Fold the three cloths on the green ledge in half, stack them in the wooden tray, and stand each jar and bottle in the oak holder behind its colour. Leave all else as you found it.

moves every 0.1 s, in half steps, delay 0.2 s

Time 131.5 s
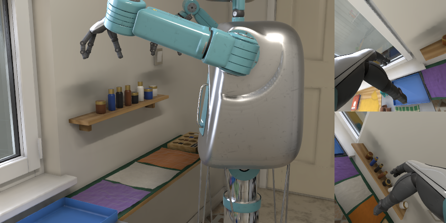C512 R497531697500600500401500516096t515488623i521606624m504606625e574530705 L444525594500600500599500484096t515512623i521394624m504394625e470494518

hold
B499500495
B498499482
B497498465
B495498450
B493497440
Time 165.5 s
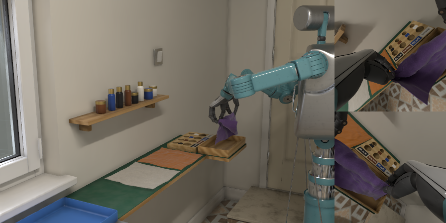C512 R592622803512599493414514548000t516538623i522551625m504554624e670598823 L568622760512599493586486451000t516452621i520438625m504443623e580565679

B498491500
B499496500
hold
hold
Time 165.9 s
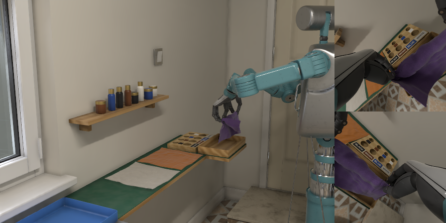C512 R595622808512599493414514548000t516538623i522551625m504554624e673598827 L571622765512599493586486451000t516452621i520438625m504443623e583565682

hold
hold
hold
hold
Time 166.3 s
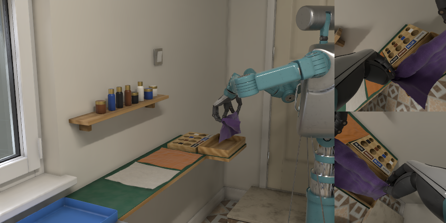C512 R595622808512599493414514548000t516538623i522551625m504554624e673598827 L571622765513599493586486451000t516452621i520438625m504443623e583565682

hold
hold
hold
hold
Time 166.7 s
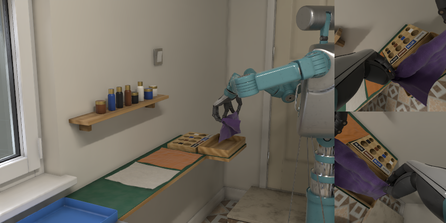C512 R595622808512599493414514548000t516538623i522551625m504554624e673598827 L571622765513599493586486451000t516452621i520438625m504443623e583565682

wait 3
R500504500 L500504500
R500508497e500496508 L500508497
R500514497e502492513 L501514496
R499516496e502494510 L501518496
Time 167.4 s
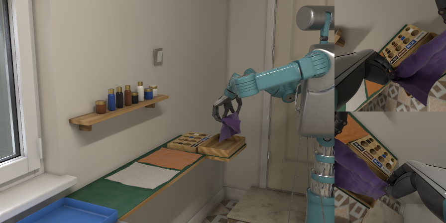C512 R595623807512599493414514548000t516538623i522551625m504554624e673598827 L571622765513599493586486451000t516452621i520438625m504443623e583565682

R499522496 L500522494500498500500
R499526496499498499500 L500526494499498499500
R499532496 L499532496
R497536497499500496500 L500536497499500499500
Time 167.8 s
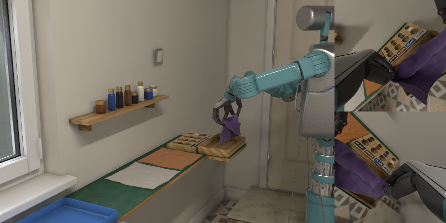C512 R595627807512599493414514548000t516538623i522551625m504554624e674597828 L571627764513599493586485452000t516452621i520438625m504443623e584568682

R499538499499500496500 L500538497499498496500
R496536501499500496500 L497536500499498496500
R489534506497500494500 L489534506497500494500
R479528510496500493500 L480530512496500493500
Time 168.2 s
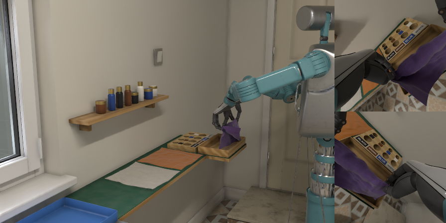C512 R595634806515599492414517548000t516538623i522551625m504554624e674599827 L571634763515599492587483453000t516452621i520438625m504443623e585571682

R475524515494500492500 L475526515496500490500
R473524516494500492500 L473524516496500490500
R475526515494500492500 L475524515494500492500
R475526515496500493500 L476526513494500492500
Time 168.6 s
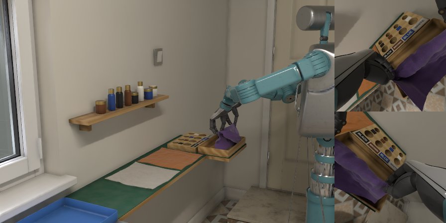C512 R590640808521597489415524547000t516538623i522551625m504553624e670597824 L567640765521597489585476453000t516452621i520438625m504443623e586573688

R478524512496500493500 L478524512496500493500
R479520510497500494500 L482522510497500494500
R486518509497500494500 L486518509499500496500
R489514506 L487514507499500496500
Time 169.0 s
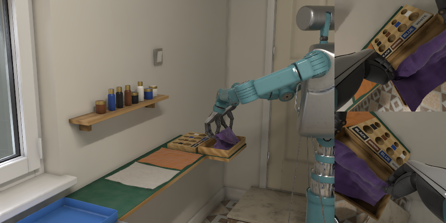C512 R586646811527595485417531546000t516538623i522551625m504553624e664594821 L562646768527595485584469455000t516452621i520438625m504443623e587574695

R492510506497500497500 L490510504
R493508504 L493508504499500499500
hold
L499502501
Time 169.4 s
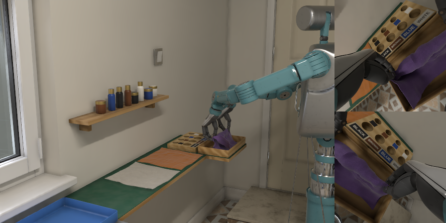C512 R583648812530594483418534545000t516538623i522551625m504553624e662592820 L560648769530594484583466455000t516452621i520438625m504443623e588575698

hold
R500500500501500499500
hold
hold
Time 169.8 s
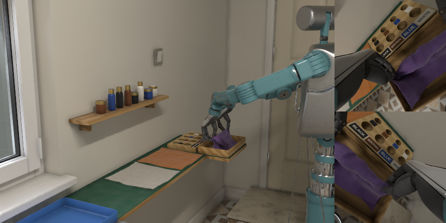C512 R583649812530594483417534545000t516538623i522551625m504553624e661592819 L559649769530594484583466455000t516452621i520438625m504443623e588575699

hold
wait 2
R494508503 L494506503
R490516507500500503500 L490514504
R486526509501500504500 L486526509501500504500
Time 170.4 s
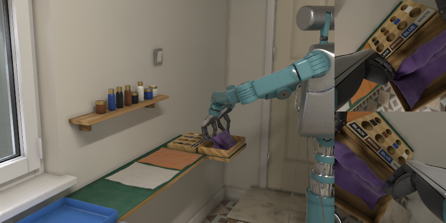C512 R583649812530594484418534545000t516538623i522551625m504553624e661591819 L559649769530594484583466455000t516452621i520438625m504443623e588575699

R485534507504500507500 L483534509504500507500e509508517
R486534506506500511500 L487536507506500508500e507510510
R490534504506500511500 L490532504506500511500
R494526503506500511500 L497526503506500511500
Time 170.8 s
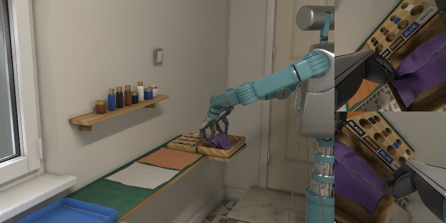C512 R580655814527595486416530546000t516538623i522551625m504553624e660591817 L556655771527595486584469454000t516452621i520438625m504443623e589577703

R497516500506500508500 L499516501506500508500
hold
hold
hold
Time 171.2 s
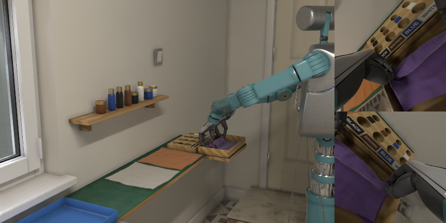C512 R578660815520597489415523547000t516538623i522551625m504553624e661594816 L555660772521597489585477453000t516452621i520438625m504443623e590580702

hold
Rt502524490i497484492m500494497 Lt502486493i500515495m501503499
Rt501512495i498495497m500501499 Lt500498498i500508497m501498500
Rt499495500i499511500m500511501 Lt499515503i501498500m500492502
Rt499487501i500517501m500512501 Lt499523503i500493500m500488502
Rt499484501i499519500m500515501 Lt499525504i501490501
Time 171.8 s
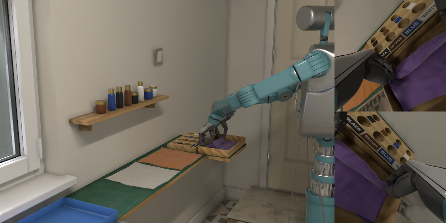C512 R578660815520597489415523547001t516539623i521553625m504557624e661594816 L555660772521597489585477453000t516454621i521439624m504440624e590580702

Rt500488501i500512500m500508500 Lt499514502i500493501m500493501
Rt500495500i499504499m500506500 Lm500496501
Rm500503500 Lm500497500
Ri500499500
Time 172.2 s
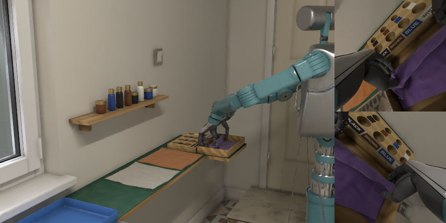C512 R579660815520597489415523547030t515524624i521570625m504569625e661594816 L555660772520597490585477453030t515476625i521430625m504431625e590580701

Rm500502501 L500502500
hold
hold
Lm500500501
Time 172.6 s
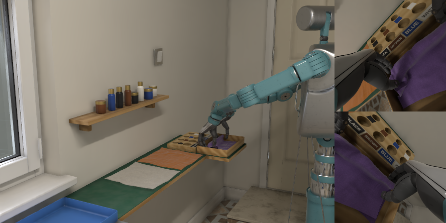C512 R578660815520597489415523547032t515524624i521569625m504571626e661594816 L555660772520597490585477453031t515476625i521430625m504429625e590580702

Rm500499499 L500500500
Rm500498499 Lm500502500
R500498500499500501500 L500496500499500501500
R500492500501498504500m500499500 L500490500501500504500
R501484501503498506500 L500484500503500506500
R499478501504500510500 L497480500504500510500
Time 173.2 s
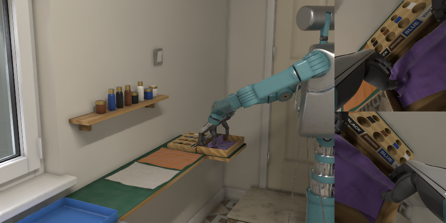C512 R578659815519598490414521546031t515524624i521569625m504570625e662594817 L555659772519598490586478453031t515476625i521430625m504430625e590580701

R493476504506500511500 L493476504506500514500
R482478510509500514500 L482476510507500515500
R478474512509500517500 L478474512509500514500
R489462506507500515500e514502520 L489462506509500514500
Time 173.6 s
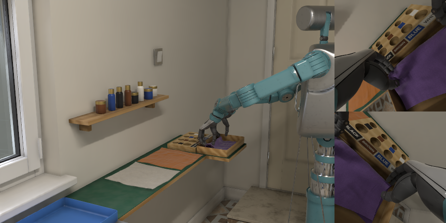C512 R576654816511599494413512547031t515524624i521569625m504570625e665595819 L553654773510599494587488453031t515476625i521430625m504431625e589578698

R506450497507500513500e522504527 L504450499509500514500
R515446493506500508500 L513446493506500511500
R518448490503500506500 L520448488
R524452487 L525452485
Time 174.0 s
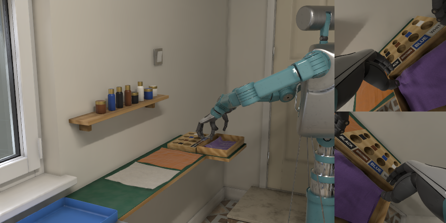C512 R576645816501600499412501547031t515524624i521569625m504570625e668596823 L552645773500600499588499452031t515476625i521430625m504431625e587576692

R529458484 L528458485500500500500e490478473
R529468484 L529466484
R525478485 L528478485
R521486490 L521486490
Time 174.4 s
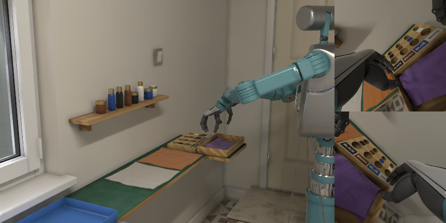C512 R582636813499600500412500547031t515524624i521569625m504570625e672598826 L558635770499600500588500452031t515476625i521430625m504431625e585572686

R515492493 L513492493
R507496496 L507496496
hold
L500500500
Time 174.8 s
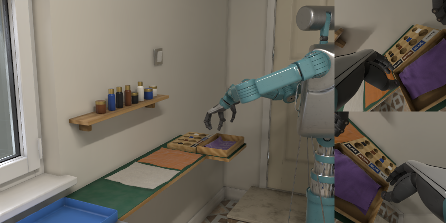C512 R585633812500600500412500547031t515524624i521569625m504570625e674598827 L561633768500600500588500452031t515476625i521430625m504431625e585571684

hold
B500501500
B501506500
B503513500
B505520500
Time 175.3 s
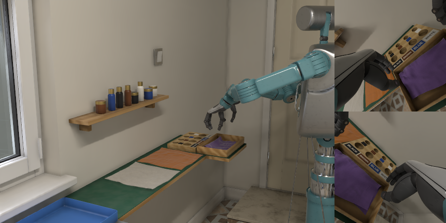C512 R584633811500600500412500547031t515524624i521569625m504570625e673598826 L561633768500600499588500452031t515476625i521430625m504431625e585571683

B507527500
B508533501
B510539501
B511545500
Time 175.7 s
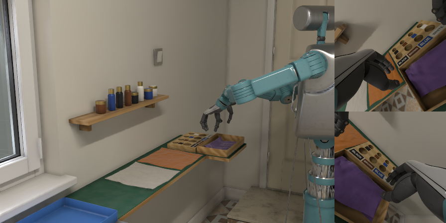C512 R576633802500600500412500547031t515524624i521569625m504570625e665598818 L553633759500600499588500452031t515476625i521430625m504431625e577571675

B512551500
B514555501
B515559501
B515562500
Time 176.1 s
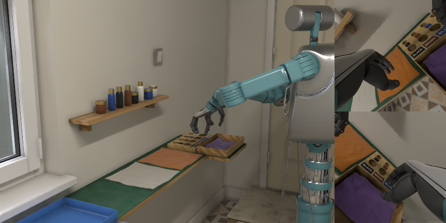C512 R560633785500600500412500547031t515524624i521569625m504570625e649598801 L537633742500600500588500452031t515476625i521430625m504431625e561571658

B515564500
B516566501
B517567501
B517567501
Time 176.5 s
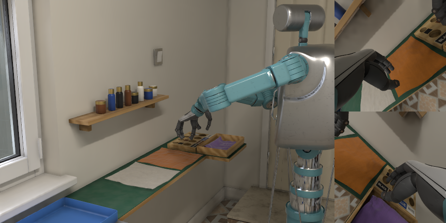C512 R540633763500600500412500547031t515524624i521569625m504570625e629598779 L517633720500600500588500452031t515476625i521430625m504431625e541571635

B516567501
B516566500
B515563500
B515560501
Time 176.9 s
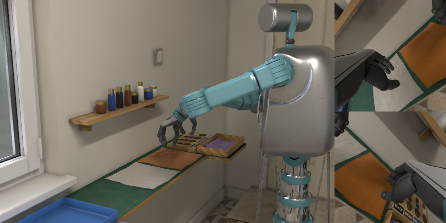C512 R519633740500600500412500547031t515524624i521569625m504570625e608598756 L496633696500600500588500453031t515476625i521430625m504431625e520571612

B514556501
B513552500
B511547500
B510542500
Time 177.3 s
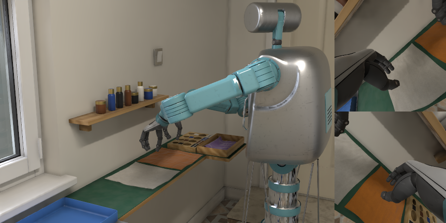C512 R501633720500600500412500547031t515524624i521569625m504570625e590598737 L478633677500600500588500453031t515476625i521430625m504431625e502571593

B509536501
B507529501
B505522500
B504515500
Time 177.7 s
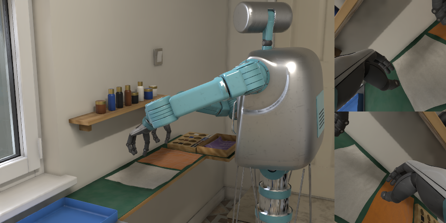C512 R489633707500600500411500547031t515524624i521569625m504570625e578598724 L466633664500600500588500453031t515476625i521430625m504431625e491571580

B502508500
hold
hold
R500504503t500497500i500504500m500503500 L500504503t500501500i500499500m500498500
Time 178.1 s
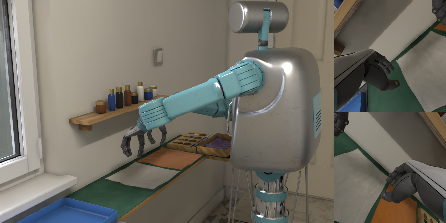C512 R486633704500600500412500547031t515524624i521569625m504570625e575598721 L463633661500600500588500453031t515476625i521430625m504431625e488571577

R496510504t500491500i500509500m500509500 L496510504t500507500i500493500m500493500
R494518506t500486500i500514500m500514500 L493516507t500512500i500487500m500487500
R496522507t500483500i500517500m500517500 L493520510t500517500i500483500m500484500
R496528510t500483500i500517500m500517500 L492528511t500519500i500482500m500482500
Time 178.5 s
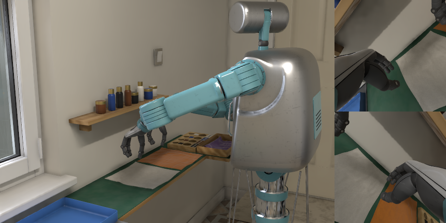C512 R486635705500600500412500547046t515517624i521577625m504577625e576599721 L463635662500600500588500453042t515482625i521424626m504424625e489572578

R492532511500502500500 L490534513i500487500m500487500
R490538513t500493500 L489540514
R492544514 L489544514501502501500
R493548513 L490548513
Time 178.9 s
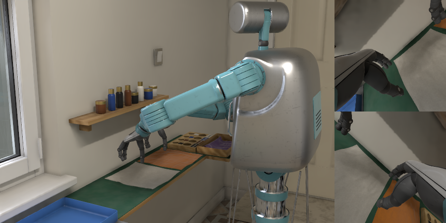C512 R485642707500600500412500547078t515500624i521594625m504594625e576599719 L461642664500600499588500453078t515500625i521406626m504407626e490576582

R494550509 L492548511
R497550506 L494550509
R499548504 L497550506500500500500e512516520
R499544504 L497546503
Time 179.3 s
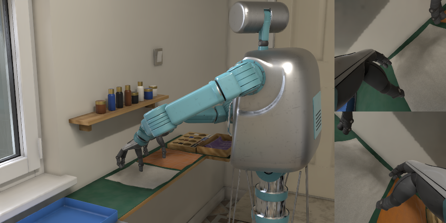C512 R483653709500600500412500547080t515499624i521594625m504594625e576601717 L459652667500600500588500452079t515501625i521406626m504406625e493581586

R499538501 L497538503
R500532500 L500532500
R500526500 L501526501
R501520501 L500520500
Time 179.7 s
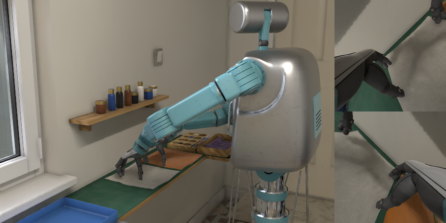C512 R483661710500600500412500547080t515499624i521594625m504594625e576602714 L459661667500600500588500452079t515501625i521406626m504406625e495584590

R500514500 L500514500
R500508500 L500508500
hold
hold
